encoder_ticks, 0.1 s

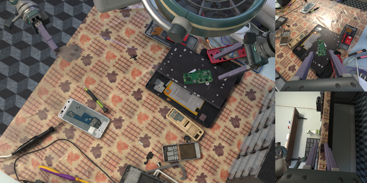R joints 0 45 -40 78 -15 54 -47, 297 -101 -1, 42 91 0, 0 1 -100, 22. L joints 81 139 -102 113 -51 68 -93, 117 382 93, 37 -48 -80, -79 -61 0, 55. Torso joints 457. Camera 600 310 1056, -28 -10 -95, -50 87 6
2048,2556,1588,2937,1872,2660,1510,22,2974,3632,886,3339,1464,2823,993,55,457

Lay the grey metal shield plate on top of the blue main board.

2061,2552,1580,2931,1864,2663,1519,22,2974,3632,886,3339,1464,2823,993,55,457
